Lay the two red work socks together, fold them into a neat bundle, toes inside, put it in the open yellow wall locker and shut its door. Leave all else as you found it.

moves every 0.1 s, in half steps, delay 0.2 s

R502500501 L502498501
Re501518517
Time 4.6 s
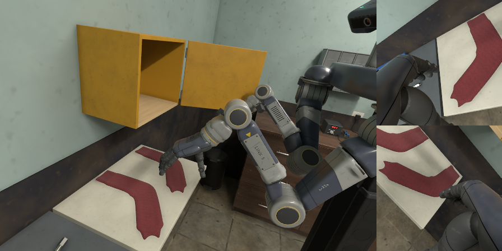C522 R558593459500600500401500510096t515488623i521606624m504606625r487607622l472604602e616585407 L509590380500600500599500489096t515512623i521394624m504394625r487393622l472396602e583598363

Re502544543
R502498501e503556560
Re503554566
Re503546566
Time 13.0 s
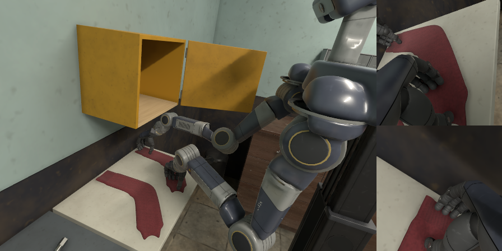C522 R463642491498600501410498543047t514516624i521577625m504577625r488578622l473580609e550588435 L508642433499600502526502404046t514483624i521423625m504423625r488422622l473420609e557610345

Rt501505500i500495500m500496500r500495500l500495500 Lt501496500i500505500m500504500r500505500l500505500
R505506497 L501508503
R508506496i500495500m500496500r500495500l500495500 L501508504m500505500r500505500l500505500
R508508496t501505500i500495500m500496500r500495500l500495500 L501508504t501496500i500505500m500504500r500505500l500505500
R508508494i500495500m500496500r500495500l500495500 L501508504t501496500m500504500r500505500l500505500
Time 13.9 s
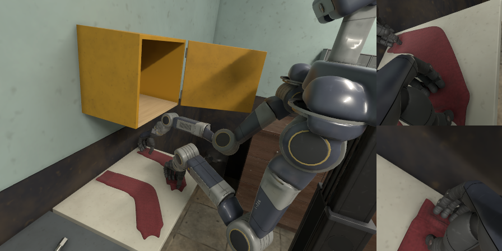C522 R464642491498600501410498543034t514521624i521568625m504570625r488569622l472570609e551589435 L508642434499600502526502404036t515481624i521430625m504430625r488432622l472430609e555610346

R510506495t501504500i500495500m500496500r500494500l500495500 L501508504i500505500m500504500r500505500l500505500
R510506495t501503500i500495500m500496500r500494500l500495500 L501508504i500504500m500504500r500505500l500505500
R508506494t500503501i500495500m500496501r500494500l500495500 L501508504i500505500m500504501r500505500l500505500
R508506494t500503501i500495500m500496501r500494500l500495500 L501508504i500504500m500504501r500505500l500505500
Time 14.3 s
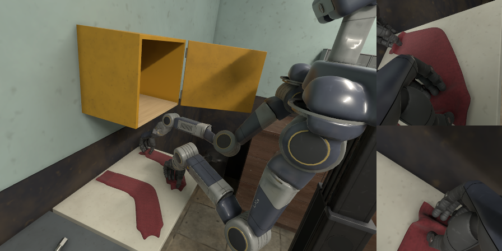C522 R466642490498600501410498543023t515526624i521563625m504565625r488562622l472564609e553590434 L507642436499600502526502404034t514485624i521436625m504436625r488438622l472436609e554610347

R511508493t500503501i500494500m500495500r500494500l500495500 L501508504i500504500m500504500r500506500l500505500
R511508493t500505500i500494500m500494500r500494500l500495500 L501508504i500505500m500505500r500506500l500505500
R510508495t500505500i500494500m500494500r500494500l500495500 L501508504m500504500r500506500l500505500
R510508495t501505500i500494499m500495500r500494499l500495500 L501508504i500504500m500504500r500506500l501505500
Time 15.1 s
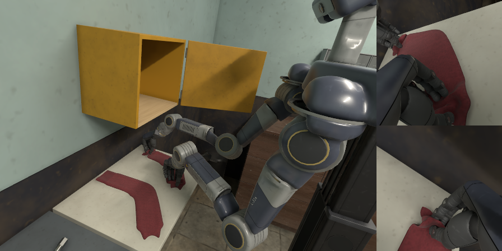C522 R468642489498600502410497543002t514536624i521551626m504554626r487548622l472552609e555592432 L507642438499600502526502404023t514485624i521447625m504446625r487451622l472448609e553609349

Rt502513496i499492497m500496498 Lm500504500
Rt504531486i498482492m501491495 Lt501481498i499505498m500502499
Rt507544474i497474487m501488492 Lt503464491i498513494m500505497
Rt508546472i497473486m501486492 Lt506451480i498521489m501509494
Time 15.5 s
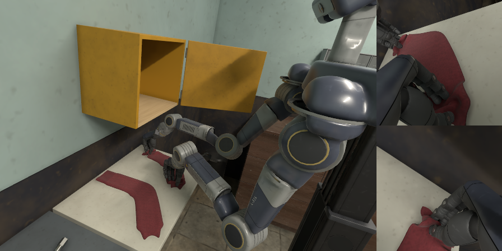C522 R468642489498600501410497543000t514537625i522551626m504550626r488547621l473549609e555592432 L507642438499600502526502404017t515484624i521452625m504452625r488453622l472451609e553609349

R504504499 L503504499t506459480i497521488m501511495
R505498497501500504500e506504489 L503498499t505459479i495520488m502512495
R504488495504500512500e515510482 L501486496t506458478i496522487m502510495
R503474492509500518500t508545473 L500472494t506458478m502511494
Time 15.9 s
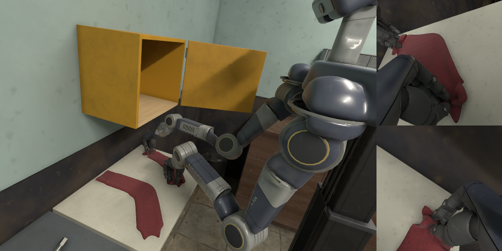C522 R468642489498600501410498543000t514538625i521551626m505551626r488547621l473549609e555592432 L507642438499600502526502404000t515469623i521455624m503455623r488453622l472451609e553609349

R504464489511500523500m500485492 L497464489
R502462482511500523500 L497462484t506458477
R499468483510500520500i496472485 L496466486t506457477
R500476487508500515500t508545472 L497476491
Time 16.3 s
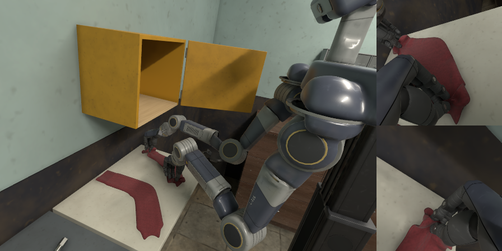C522 R468637488486599507411484543000t514539624i522551626m505551626r488547621l473549609e560596427 L506638437500600502526502404000t515468623i521453624m504455625r488453622l472451609e552609349

R500486494505500510500 L498486493
hold
hold
hold
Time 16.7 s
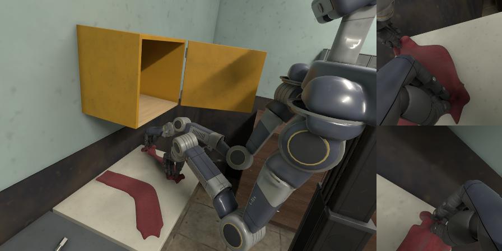C522 R467632485475596513413472541000t514539624i522551626m505552626r488547621l473549609e566600425 L505632435500600502526502404000t515467624i521453625m504455625r488453622l472451609e552609349

hold
hold
R503502499
L503500499
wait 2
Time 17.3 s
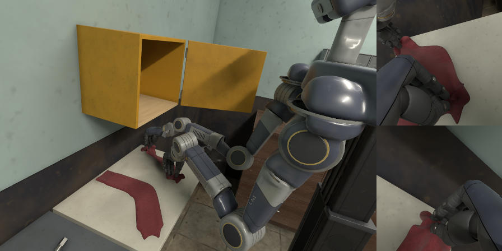C522 R467632485474596513414471541000t514539624i522551626m505552626r488547621l473549609e567600425 L505632435500600502526502404000t515467624i521453625m504455625r488453622l472451609e551609349

hold
R498492487501500503500 L500494487504500501500
R495486471504498508500 L499486472508498503500
R491474446506496513500 L496474450513494504500
R487466426507494517500 L493466432519494506500
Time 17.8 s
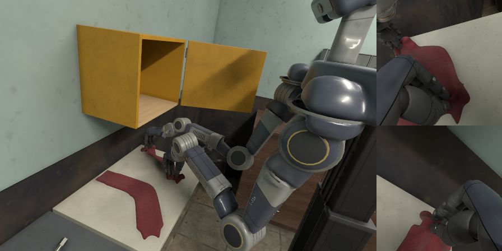C522 R467632484473595513414470541000t514539624i522551626m505552626r488547621l473549609e567600424 L505632434499600503526503404000t515467624i521453625m504455625r488453622l472451609e552609348

R484466415507494517500 L492468423521494507500
R481472413506494515500 L491474419519494506500
R477486410503494505500e504490461 L489486418513492504500
R475498410499494497500e491482457 L487498418509492503500
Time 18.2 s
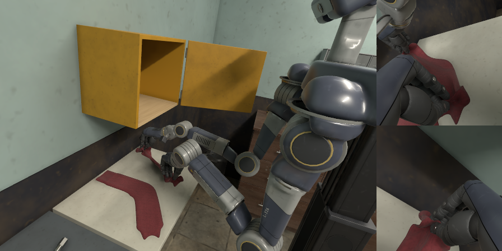C522 R463625470462591517417458536000t514539624i522551626m505552626r488547621l473549609e574602419 L503625421495599516530517406000t515466623i522453625m504455625r488453622l472451609e563611340

R473504411498494493500e484478461 L487506418506494502500
R474510415497494491500e478474465 L486512422502494501500
R472518427494496485500 L482520435496496499500
R468528445492498480500 L477530448491498495500
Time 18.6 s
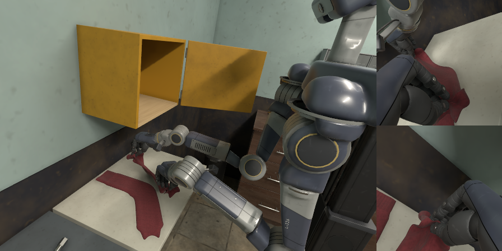C522 R457624450461591515415458532000t514539624i522551626m505552626r488547621l473549609e573599411 L500624403490597524535526410000t514465623i522453625m504454625r488453622l472451609e575610335

R465536459491498476500 L471538461485500493500
R464540469490500473500 L466542470483500494500
R467538474491500476500 L468538475483500494500
R470532475492500480500 L474534477483500494500
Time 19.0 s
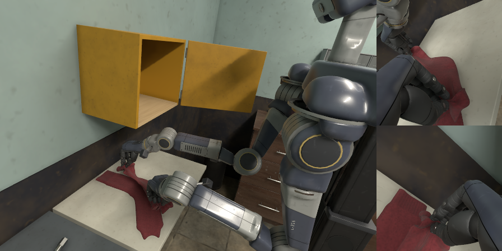C522 R451631436474596509409473532000t514539624i522551626m505552626r488547621l473549609e564591406 L495630390493598519537520409000t514465623i522453625m504454625r488453622l472451609e575610337

R477526480494500485500 L479528480485500495500
R484520484496500488500 L484520486489500496500
R491514489497500491500 L489514490492498497500
R496508494497500495500 L494508494
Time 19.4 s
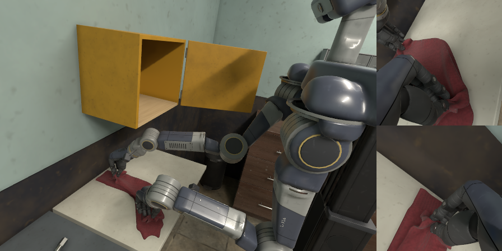C522 R444639430490599504406490533000t514539624i522551626m505552626r488547621l473549609e551582410 L488639384498600506537507408000t514465623i522453625m504454625r488453622l472451609e568611339

R499502497 L499504497498500499500
hold
hold
Rt508544474i496473486 Lt507460479i496523487m502511493l500499500
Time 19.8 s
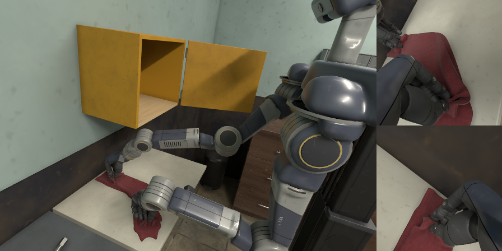C522 R442641428495600502406495533000t514539624i522551626m505552626r488547621l473549609e547578413 L486641382499600503538503408000t514465623i522453625m504454625r488453622l472451609e566611340

Rt505531485i498484493m500494495r499507502l498507501 Lt505472487i498511494m501500497r499492501l498492501
Rt502501498i499507500m499511499r499518502l497518502 Lt502499499i500484502m500484501r499479502l497480502
Rt502479500i501522500m499521499r499529502l499525500 Lt501522502i501467502m500469501r499471500l499472501
Rt504475500i503525499m500519499r500519499l501518499 Lt501528502i500468500m500472501r500473499l502474499
Rt502476501i502522499m500516500r501509498 Li498477498m501483499r501484498
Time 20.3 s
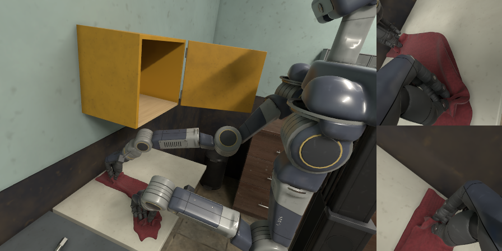C522 R442641428495600502406495533000t511540624i518553626m504554626r487554623l471556610e547578413 L486641382499600503538503408000t514463622i522449625m504449625r487445623l470443611e566611340

Rt500491500i501509499r501505498l502507499 Lt500510499i498488497m500490499r501492499l502492498
Ri500501500m500503500 Lt500502500i499497500m500495500
Li500501501
Rt500501500l500501500 Ll500499500
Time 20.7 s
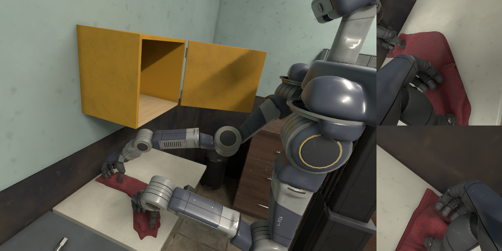C522 R442641428495600502406495533045t515517624i521578625m504575625r487573622l472574610e547578413 L486641382499600503538503408053t515488625i521418625m504423625r487419622l472418610e566611340

Ri500499500
R501498503 L503498499
hold
R499498502 L501498496
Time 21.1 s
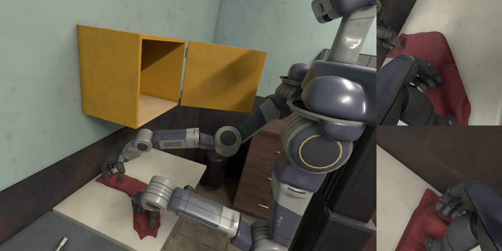C522 R442641428495600502406495533045t515517624i521577625m504576625r487577621l473579609e547578413 L486641382499600503538503408056t515489625i521418626m504418626r487418622l472415609e566611340

R497498501 L502498494
R497496503 L502498494
R499496504 L502498494
R499498504 L502498494
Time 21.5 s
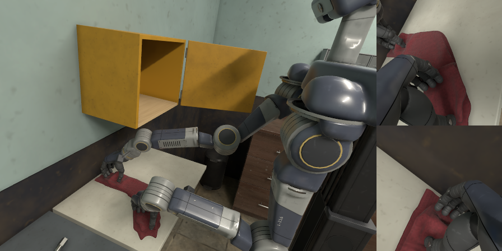C522 R441641428495600502406495533044t515517624i521576625m504576625r487577621l473579609e546577414 L486641381499600503538503408056t515489625i521418626m504418626r487417622l472415609e566611340

R499498504 L501498496
R499496502 L501498496
R499496502 L502498494
R499496502 L502496494
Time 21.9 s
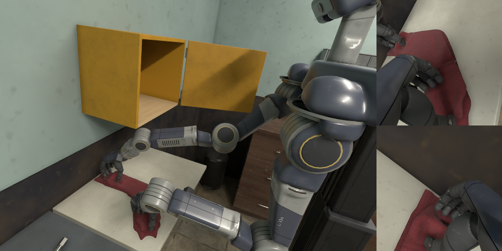C522 R440641429495600502406495533044t515517624i521576625m504576625r487577621l473579609e545576415 L486641380499600503538503408056t515489625i521418626m504418626r487417622l472415609e566611340

R497496503 L501496496
L501498496
R499496504 L502498494
R502490501502500507500 L504498495
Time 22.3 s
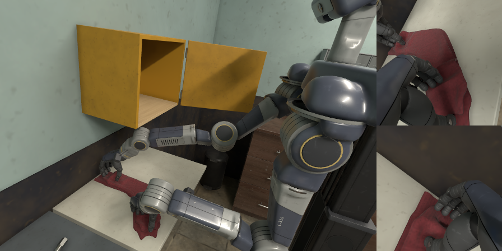C522 R439640429495600502406495533044t515517624i521576625m504576625r487577621l473579609e544575416 L486640379499600503538503408056t515489625i521418626m504418626r487417622l472415609e566611340

R509480499504502512500 L501498496
R516470501506502519500 L501498496
R523462512509500524500 L503498497
R539466536508496522500
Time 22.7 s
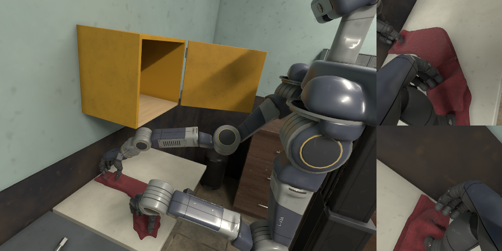C522 R439638429491599504406490534044t515517624i521576625m504576625r487577621l473579609e546577414 L486640378499600503538503408056t515489625i521418626m504418626r487417622l472415609e566611340

R549474561506490519500
R557482576505488516500 L501500503
R559486581504488514500 L501504503
R562490580502488513500e554552539 L502510501
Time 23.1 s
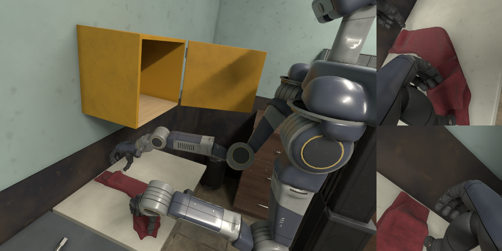C522 R447631439473596509409471528044t515517624i521576625m504576625r487577621l473579609e559589409 L486640377499600503538503408056t515489625i521418626m504418626r487417622l472415609e566611340

R564494579501488515500e556548546 L503512499502500501500
R564496574501488515500 L503510499
R564498574502490513500 L504510499
R563502576502490513500 L503510499500500500500
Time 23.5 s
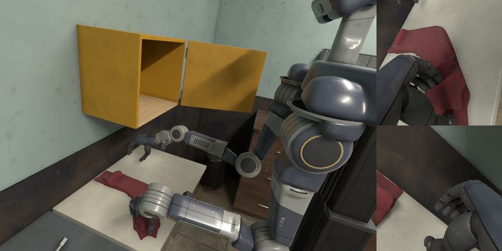C522 R460629457461592508410461519044t515517624i521576625m504576625r487577621l473579609e573601417 L486642377499600504538504408056t515489625i521418626m504418625r487417622l472415609e566611340

R561502575501490515500 L503510499t500499500
R561500575501490515500
R563498576501490515500 L503510499500500500500
R561500575501490515500
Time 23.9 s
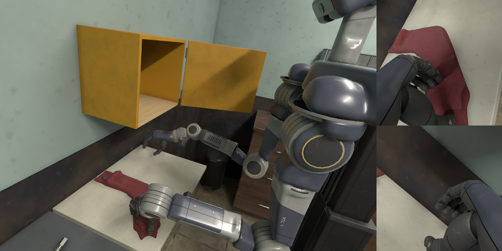C522 R474629474451587506414451512044t515517624i521576625m504576625r487577621l473579609e585608429 L486642377498600504538504408056t515489625i521418626m504418625r487417622l472415609e566611340

R558500572502490513500
R548498558503492511500
R533498539501494509500 Lt499498499i501500499
R515498518 Lm500499500
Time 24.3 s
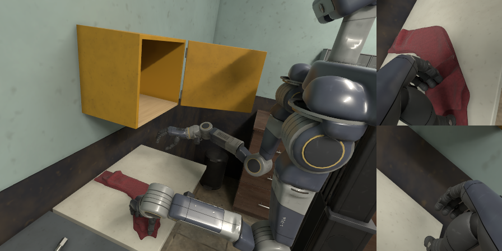C522 R487629490442581503419442505044t515517624i521576625m504576625r487577621l473579609e590610434 L486642377498600504538504408056t515489625i521418626m504418625r487417622l472415609e566611340

hold
hold
R501500498 Lt499497500
Li500500501
Lt500493501i500505501m500504501r500505500l500505500
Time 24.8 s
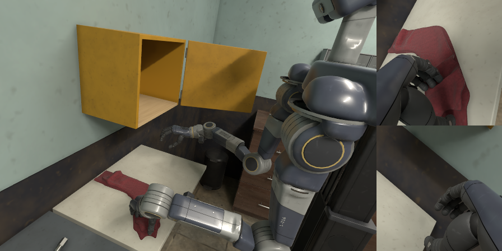C522 R490629494440580502420440503044t515517624i521576625m504576625r487577621l473579609e589609435 L486642377498600504538504408056t515489624i522418625m504418625r487417622l472415609e567611340

L501508503t500494501
L501508504i500505500m500505500r500505500l500505500
L501510504t500495500i500505500m500505500r500505500l500505500
L501510504i500505500m500505500r500505500l500505500
L501510504i500505500m500505500r500505500l500505500
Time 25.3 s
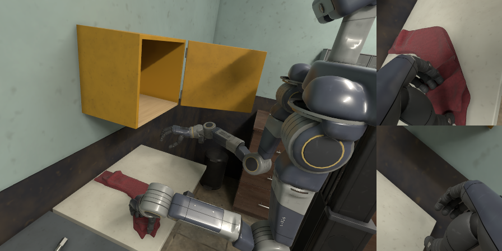C522 R490629494440580502420440503044t515517624i521576625m504576625r487577621l473579609e589610435 L486642378498600504538504408050t515486624i521421626m504421626r487422622l472420609e566611340

L501510504t501495500i500505500m500505500r500505500l500505500
L501510504t501495500i500506500m500505500r500505500l500505500
L501510504t501495500i500505500m500505500r500505500l500505500
L501510503t501495500i500506500m500505500r500505500l500505500
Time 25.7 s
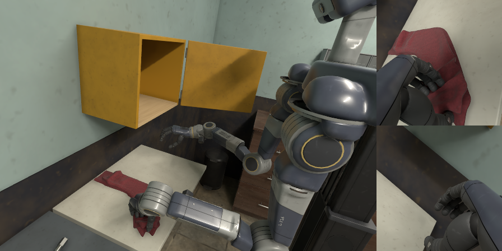C522 R490629494440580502420440503044t515517624i521576625m504576625r487577621l473579609e589610435 L485642380498600504538504408042t514484624i521427625m504427625r487428622l472427609e566611340

L501510503t500495500i500506500m500505500r500506500l500505500
L501510504t500494500i500506500m500505500r500506500l500505500
L501510504t500494500i500506500m500505500r500506500l500505500
L501510503t500494500i500506500m500504500r500506500l500505500
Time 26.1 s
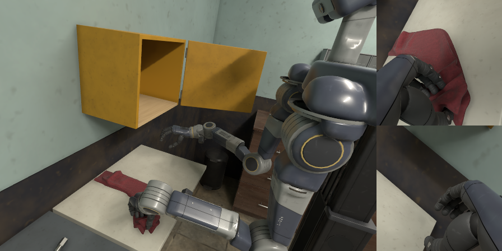C522 R490629494440580502420440503044t515517624i521576625m504576625r487577621l473579609e589610435 L484642381498600504538505408032t515480624i521433626m504433625r487434622l472433609e565611340

L501510503t501494500i500506500m500504501r500506500l500505500
L501510503t500494500i500506500m500504501r500506500l501505500
L501510503t500494500i500507500m500504501r500506500l501505500
L501510503t500494500i500507500m500505500r500506499l500505500
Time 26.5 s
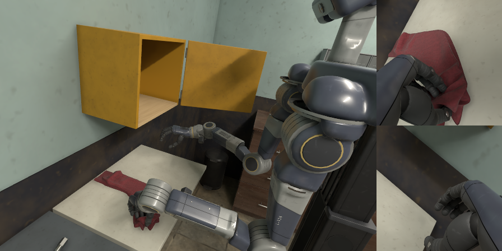C522 R490629494440580502420440503044t515517624i521576625m504576625r487577621l473579609e589610435 L484642382498600504538505408020t515475625i521439626m504439625r487442622l472439609e564611340

L501510503t500493500i500507499m500505500r500506499l500505500
L502510501t500493500i500508499m500505500r500506500l500505500
L504510501t500492499i500502499m500505500l500505500
Lm500505500l500504500
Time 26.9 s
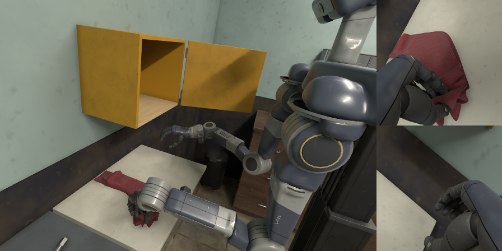C522 R490629494440580502420440503044t515517624i521576625m504576625r487577621l473579609e589610435 L483642384498600505538505408008t515469625i521446626m504445625r487449622l472445609e563611340

Lt501496499m500503500
Lt502481494i499509497m500504498
Lt505465485i498518493m500508495
Lt507452473i497525487m501512493
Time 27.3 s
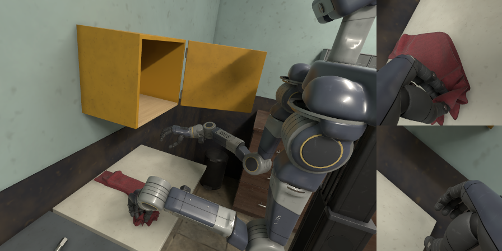C522 R490629494440580502420440503044t515517624i521576625m504576625r487577621l473579609e589610435 L483642384498600504538505408005t514468625i522448626m504449626r487453622l472451609e563611340

Lt508453473i498525487
L501504496t508453472i499526486m501513493
L502492501
L499472508498498499500
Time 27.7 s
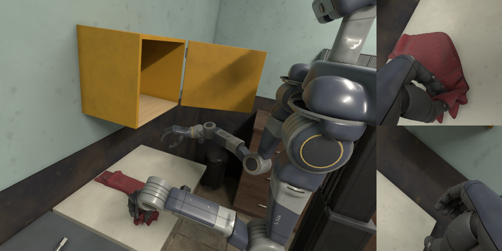C522 R490629494440580502420440503044t515517624i521576625m504576625r487577621l473579609e589610435 L483642384498600504538505408002t515465625i521449626m507448625r487453622l472451609e563611340

L494452517498496499500
L491448527500496500500
L486452535500496500500
L482462542498496499500
